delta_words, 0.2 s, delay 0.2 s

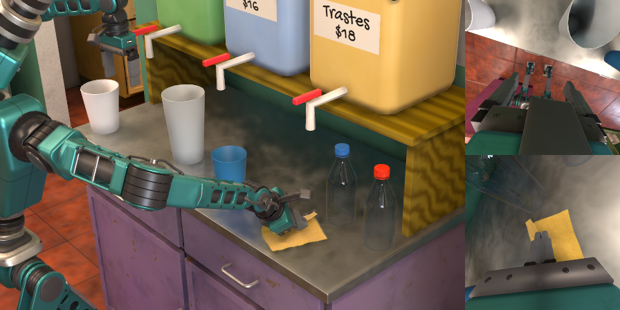R 110 1015 1547, 53 68 50, 21 47 -86, 2. L -331 769 1916, 0 100 0, 72 0 -69, 94. Camera 1841, -2 47 88, 100 5 0

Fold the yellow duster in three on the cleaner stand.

R right 2 up 23 near 4 tipnear 1 cw 1 tipleft 3 close 1
